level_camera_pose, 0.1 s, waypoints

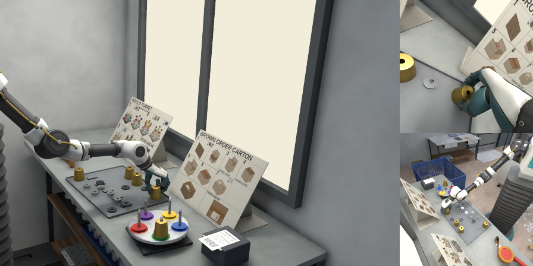R -129 789 1600, -1 100 0, 86 1 50, 34, tips 15 22 124, 24 71 125, 5 70 125, -10 40 62, -21 39 56. Base. Camera 827, 2 31 95, 100 -7 0
R468697650499600500586501550034t500500500i500500500m500500500r500500500l500500500 B500500500

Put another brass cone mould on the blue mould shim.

R468693650500600500587500550019t504536487i497480494m500481493r500500499l500500498 B500499500
